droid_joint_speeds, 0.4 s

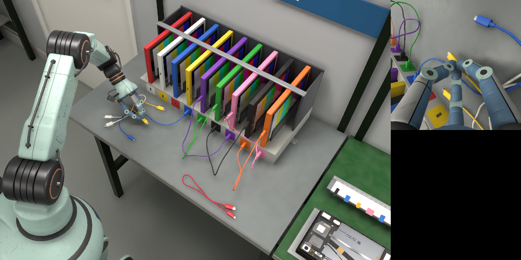R joints -30 56 80 -39 76 -27, 460 119 47, -10 -72 -69, 11 68 -73, 0, tips 0 -5 149, 6 4 148, -5 4 149. Torso joints 281. Base. Camera -179 -655 1205, 48 38 -79, 61 -79 -1

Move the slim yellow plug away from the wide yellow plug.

[0.05, 0.11, -0.08, 0.25, 0.07, 0.21, 0.96, 0.000, 0.000, 0.000, 0.000, 0.000, 0.000, 0.000, 0.000, 0.000, 0.000, 0.000, 0.000, 0.000]
